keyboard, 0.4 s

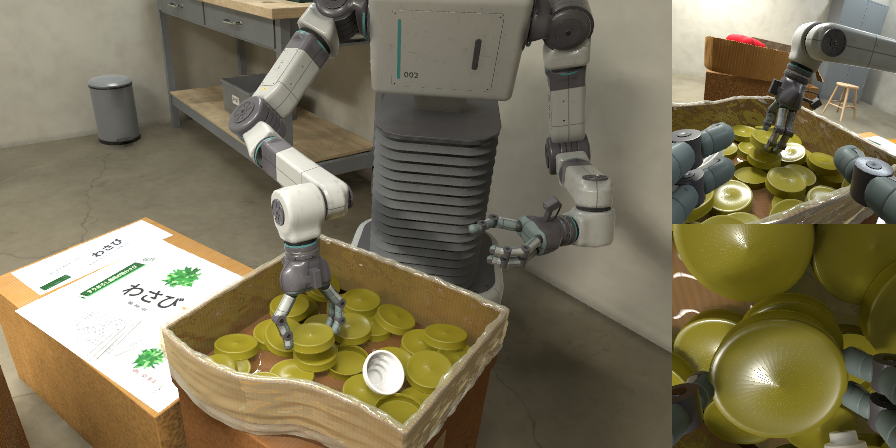R -34 631 779, 12 97 -19, 84 1 54, 73, tips 0 -49 144, 12 41 146, -12 41 146. L 287 494 879, -96 0 -28, -27 -15 95, 61, tips 0 40 146, 12 -38 147, -12 -38 147. Camera 1122, 1 46 89, 100 -1 0

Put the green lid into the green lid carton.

R> f9 x15
